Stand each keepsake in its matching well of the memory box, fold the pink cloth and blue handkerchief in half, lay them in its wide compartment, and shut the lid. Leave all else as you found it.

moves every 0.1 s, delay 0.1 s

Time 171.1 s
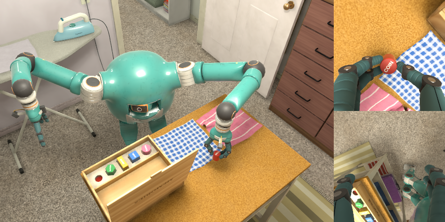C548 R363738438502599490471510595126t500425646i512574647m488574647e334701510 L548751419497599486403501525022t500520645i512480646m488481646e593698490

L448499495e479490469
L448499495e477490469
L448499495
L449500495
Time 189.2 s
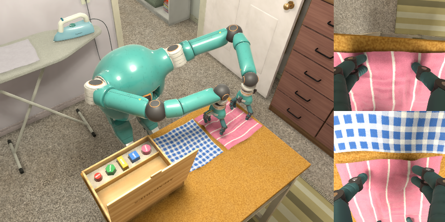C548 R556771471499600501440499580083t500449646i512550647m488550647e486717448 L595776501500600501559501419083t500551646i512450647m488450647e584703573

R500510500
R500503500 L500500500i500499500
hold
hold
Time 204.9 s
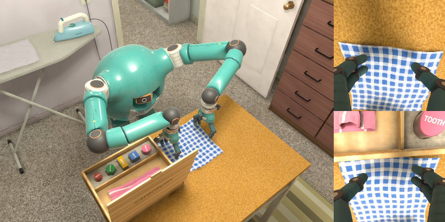C548 R501769435499600501444499583083t500450646i512549647m488549647e432715407 L542768463499600501557501418082t500550645i512451647m488451647e579695527

R500523501 L500521499
R500514500 L500512500
R500506500 L500506501
L500501500
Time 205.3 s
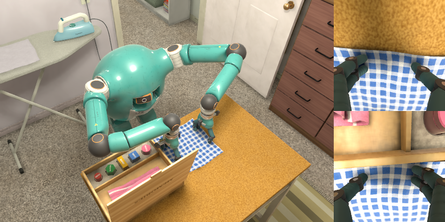C548 R501777436499600501444499583083t500450646i512549647m488549647e433720406 L542776463499600501556501417082t500550645i512451647m488451647e579699525

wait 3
L500500500
R500501500 L500501500
R500502500 L500502500
R500503500 L500503500
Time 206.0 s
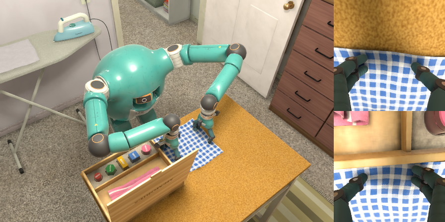C548 R501778436499600501444499583083t500450646i512549647m488549647e433720406 L542776463499600501556501417082t500550645i512451647m488451647e579699525

L500503500
L500503500i500499500
hold
Rt500499499 L500503500t500501500i500499500
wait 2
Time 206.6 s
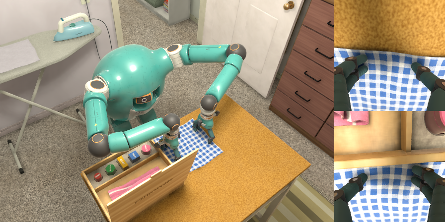C548 R501778436499600501444499583083t500449645i512549647m488549647e433720406 L542777463499600501556501417082t500550645i512451646m488451647e579699524

Rt500501500i500499500m500499500 Lt500499500i500501500m500501500
Rt500510501i500491500m500491500 Lt500491500i500509500m500509500
Rt500512501i500488500m500488500 Lt500488500i500512500m500512500
Ri500488500m500488500 L500502500i500513500m500512500
Rt500498500i500488500m500488500 Lt500491500i500512500m500512500
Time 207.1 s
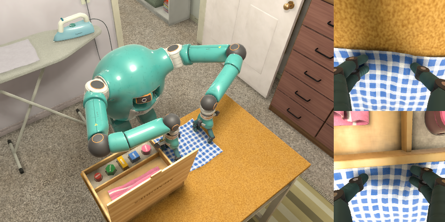C548 R501778436499600501444499583074t500453646i512544647m488544647e433720406 L542777463499600501556501417074t500547645i512455646m488455646e579699524

Ri500488500m500488500 Lt500490500i500512500m500512500
Ri500488500m500488500 L501502500t500489500i500512500m500512500
R501502499i500488500m500488500 Lt500488500i500512500m500512500
Ri500488500m500488500 Lt500488500i500512500m500512500
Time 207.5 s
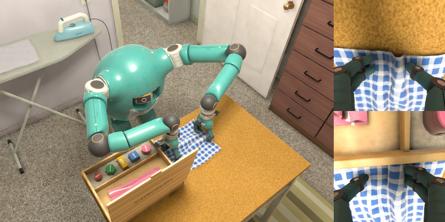C548 R501778436499600501444499583065t500451646i512534647m488533647e433720407 L542777463499600501556501417053t500536645i512465647m488468647e579699525

Ri500487500m500489500 Lt500488500i500512500m500511500
Rt500501500i500493500m500499500 Lt500488500i500511500m500506500
Rt500507500i500499499m500495499 Lt500494500i500506500m500505500
R501502498t500511500i500498499m500492498 L501502499t500499499i500503499m500502499
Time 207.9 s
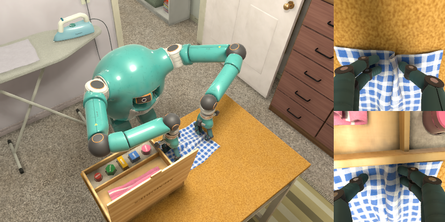C548 R501777436499600501444498583056t500451646i512522647m488527648e433720407 L542776463499600501556501417030t500524646i512474647m488479647e579699525

Rt500511499i500497498 Lt500496499i500506499m500505499
R500502499t500509499i500496499m500491498 Lt500493498i500509498m500507498
Rt500508499i500495499m500493499 Lt500492498i500510498
Rt500507499i500495499m500494499
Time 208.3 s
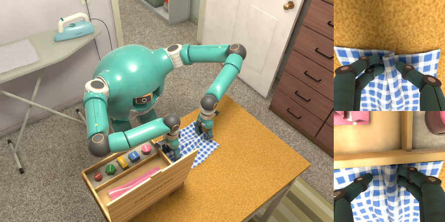C548 R501778436499600501444499583042t500461645i512520645m488519646e433720406 L542776463499600501556502417022t500519645i512476647m488484646e579699524

Rt500507500i500496500m500495500 Lt500496499i500507499m500503500
Rt500507500i500496500m500496500
Rt500506500i500496500m500496500 Lt500500501i500503500
Rt500506499i500496499m500496499 Li500501500
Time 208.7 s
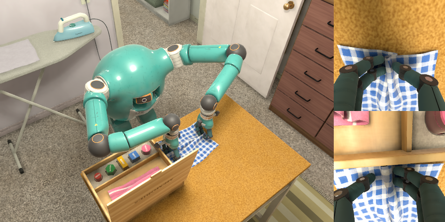C548 R501778436499600501444499583031t500466645i512515645m488513645e433720406 L542777463499600501556501417010t500513643i512483646m488488645e579699524

Rt500506499i500496499m500496499 Lt500502501m500500501
Rt500506500i500496500m500496500
Rt500505500m500497500
Rt500505499i500497500m500497500 Lm500499500
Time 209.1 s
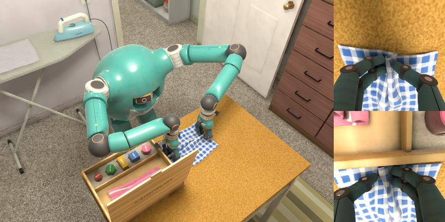C548 R501778436499600501444499583022t500470644i512510644m488509645e433720406 L542777463499600501556501417011t500514644i512483646m488489646e579699524

Rt500506499i500497500m500497500 Lt500501501i500500501
Ri500497499m500497499
Rt500504500i500497500m500497500
Rt500504500i500497500m500497500
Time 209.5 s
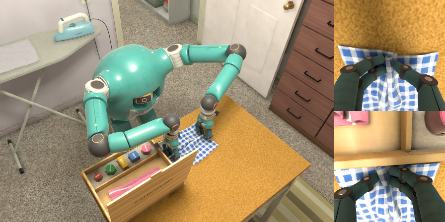C548 R501778436499600501444499583015t500474644i512507645m488506645e433720406 L542777463499600501556501417012t500515645i512483646m488488646e579699525

hold
Rt500503500
Rt500502500
Rt500501500i500500501m500499500
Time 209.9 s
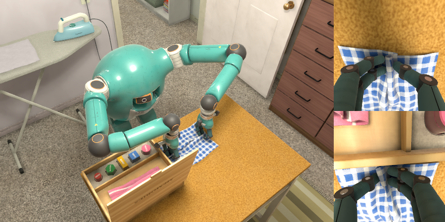C548 R501778436499600501444499583011t500476645i512504645m488503645e433720406 L542777463499600501556501417012t500515645i512483646m488488646e579699525

Ri500501501m500500501
Rt500504500i500498500m500497500 Lt500497499i500503499m500503499
R500501500t500505499i500497499m500496499 Lt500494498i500505499m500505499
Rt500506499i500496499 L500500500t500494498
Rt500505499i500496499m500496499 Li500506498m500504499
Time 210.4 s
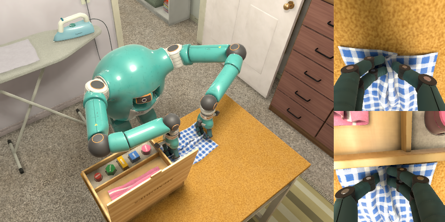C548 R501778436499600501444499583007t500478644i512503645m488501645e433720406 L542777463499600501556501417007t500512644i512485646m488490645e579699524

R500500500t500504499 Lt500496499
Rt500504499m500497499 Li500503499m500504499
Rt500504499i500498500m500497499
Rm500497499
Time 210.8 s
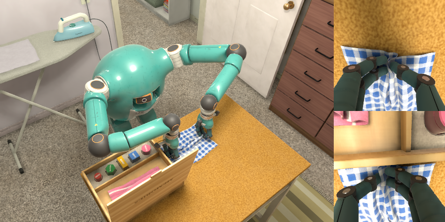C548 R501778436499600501444499583002t500481644i512500644m488499645e433720406 L542777463499600501556501417002t500509643i512488645m488491646e579699525

Ri500498500m500497499 Lt500497499i500503500
Rt500504499
R500496500i500498499m500497499 L500497500m500504498
R500490500 L500491500t500497499
R500481500i500498499m500496499 L501482500t500497499m500505498
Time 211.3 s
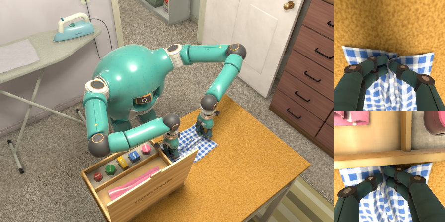C548 R501777436499600501444499583000t500483644i512499645m488499645e433720407 L542776463499600501556501417001t500509643i512490645m488492646e579699525

R500473500 L501475500i500502499m500504499
R500473500 L500475499
R500478500t500503500i500498500 L499480500
R501486500 L500488500i500501500
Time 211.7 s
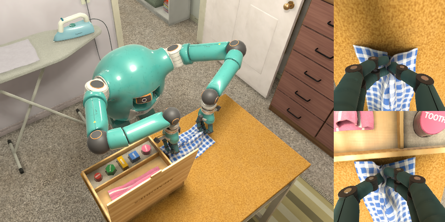C548 R501767436499600501444499583000t500483644i512498644m488498645e433715407 L542767463499600501556501417000t500507643i512492645m488494645e579695527

hold
R500500500t500504499i500497499m500496498
L500500500t500498499
hold
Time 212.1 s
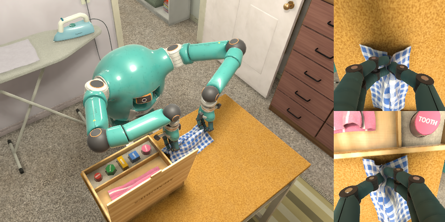C548 R501763436499600501444499583000t500484644i512498645m488498646e433714407 L542763463499600501556501417000t500507643i512492645m488494645e578694527

hold
R501486495499500499500 L500487495499500499500
R501472490498499498500 L501472491498499499500
R501463487497499497500 L500463488497499498500e491483499
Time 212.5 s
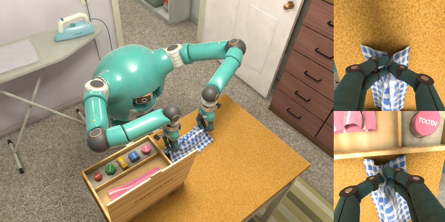C548 R502761435499600500444499583000t500484644i512497645m488498646e433713407 L542761462500600500556500417000t500507643i512492645m488494645e578693527

R501461485496499497500 L500461486496499497500e489482496
R498460481495499497500 L497461482496499497500e488483493
R493462476495499497500e484475504 L493463477495499496500
R484471469494499496500e471476503 L484471470494499495500
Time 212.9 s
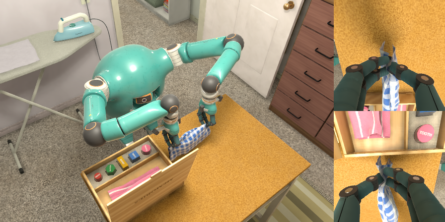C548 R502744428504600494443507582000t500484644i512497645m488498646e430704409 L542744456503600495557494418000t500507643i512492645m488494645e574686525

R476480463493500495500 L476479464492500495500
R471489460492500494500 L471489460492500494500
R468497459492500494500 L468496459492500494500
R467501459492500495500 L467500458492500494500
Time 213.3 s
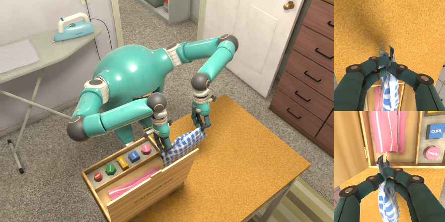C548 R493735412511598484443519580000t500484644i512497645m488498646e415699409 L532735441511598485557481420000t500507643i512492645m488494645e564681514

R466500459492500495500 L467500459492500495500e466496469
R466500460492500495500 L467500459492500495500
R467501460493500494500 L468500459492501494500
R467501459493500494500 L467500458492501494500
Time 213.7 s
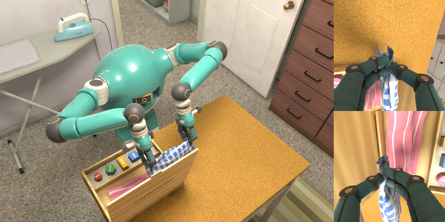C548 R476735392520594471446535576000t500484644i512497645m488498646e390703412 L516735420520594473554466423000t500507643i512492645m488494645e544680496

R467501459492500495500 L467500459492500495500
R467503460492501495500 L468502460491500495500
R469508463493501495500 L470507463492501495500
R476520472495500496500 L476520472494501496500
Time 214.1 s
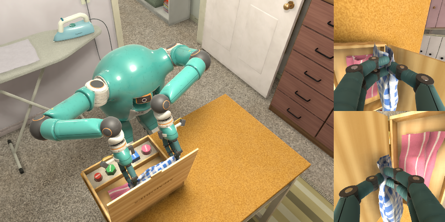C548 R463735376526589462449546573000t500483644i512497645m488498646e378704416 L503735404526589463551455427000t500507643i512492645m488494645e530683488

R483532483497500498500 L483533483
R487537496498500499500 L488536496498500499500
R489534506 L490534506
R488529513499500499500 L488530514499500499500e501501500
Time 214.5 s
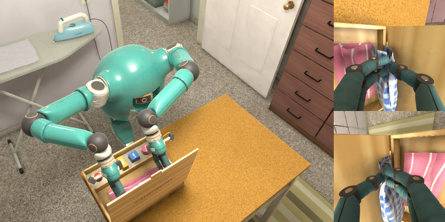C548 R455747367530585458451552570000t500483644i512497645m488498646e369706422 L495747396529586459549449429000t500507643i512492645m488494645e520691481

R487524516 L488525517499500499500
R487521517 L488521517499500500500
R489520516 L489520516
R490518515 L490518515501500501500
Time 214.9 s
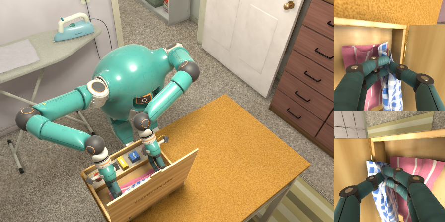C548 R449759374531585457451553569000t500483644i512497645m488498646e362705427 L489759402531585457549447430000t500507643i512492645m488494645e520691481

R490516514 L490516514
R491514513501500501500 L491514513502500501500
R492512511502500501500 L493513512
R496508506 L496508507
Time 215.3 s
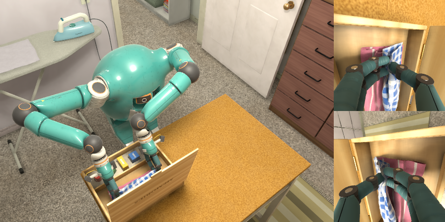C548 R445766380530585457451553570000t500483644i512497645m488498646e358704432 L485766408530586458549448430000t500507643i512492645m488494645e520692481

hold
hold
hold
Ri500499500m500498499 Lt500499500i500499500m500502499
Rt500501500i500508501m500507500 Lt500505501i500495501m500496500
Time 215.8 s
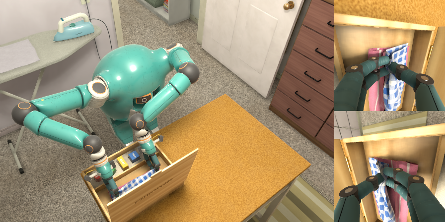C548 R444768382530586458451551570000t500483644i512497645m488498646e358704432 L484768410529586458549449429000t500507643i512492645m488494645e520693481

Rt500498501i500518502m500517501 Lt500511502i500491501m500489501
Rt500496501i500520501m500519501 Lt500512503i500490502m500488502
Lt500508501
hold
